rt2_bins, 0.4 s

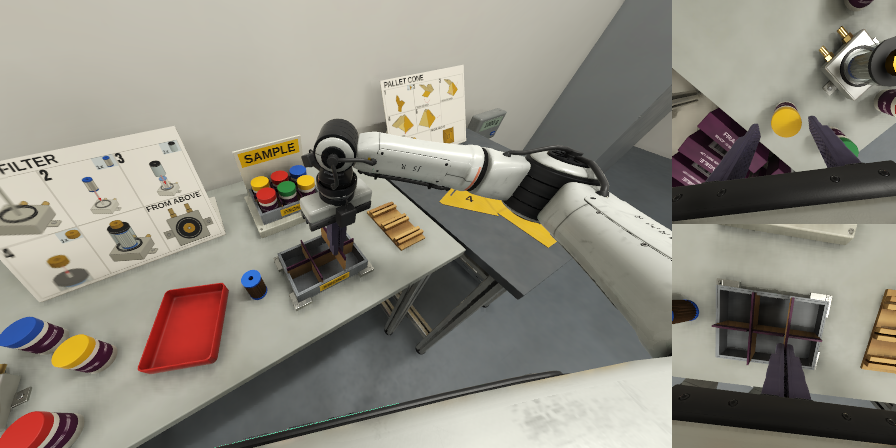R 451 -70 85, 0 0 -100, 32 -95 0, 2. L 244 758 99, 0 0 -100, -32 -95 0, 78. Base. Camera 147 -14 516, 65 -12 -75, -18 -98 0

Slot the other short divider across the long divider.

0 128 128 123 128 128 128 255 128 128 128 128 128 128 100 128 128 128
